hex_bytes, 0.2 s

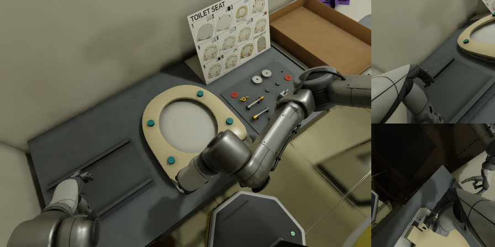R 2 619 116, 3 96 26, -81 18 -56, 0, tips 17 39 134, 19 58 136, 7 48 68, -11 47 60. L -325 609 69, 1 100 0, 40 0 -92, 83, tips 10 -1 134, 25 -101 135, 7 -101 136, -11 -43 71. Base. Camera 711, -4 89 46, 100 4 0

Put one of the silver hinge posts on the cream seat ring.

8237EF8237A07D5839FFF800800800800800800800800800800800800800800800800800800313800800800800800800800800800800800800800800800
